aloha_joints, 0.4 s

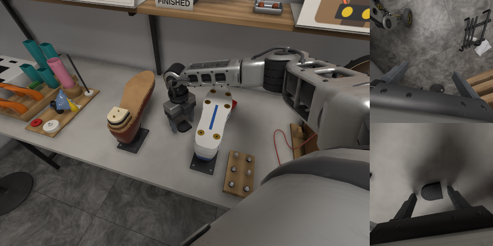R joints 65 41 -86 77 -102 81 28, 464 -251 801, -15 -2 -99, 15 -99 0, 76. L joints 32 120 -72 113 104 -49 -8, 199 538 918, 0 0 -100, 0 100 0, 110. Torso joints 442. Base. Head -32 50. Camera 105 -40 1310, 54 -33 -77, -52 -85 0
[0.558, 2.102, -1.258, 1.975, 1.819, -0.852, -0.138, 1.00, 1.132, 0.709, -1.507, 1.345, -1.774, 1.413, 0.495, 0.69, 0.442, 0.000, 0.000, 0.000, -0.550, 0.879]

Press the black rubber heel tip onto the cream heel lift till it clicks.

[0.558, 2.102, -1.258, 1.975, 1.819, -0.851, -0.138, 1.00, 1.122, 0.707, -1.510, 1.338, -1.781, 1.401, 0.492, 0.69, 0.442, 0.000, 0.000, 0.000, -0.549, 0.879]
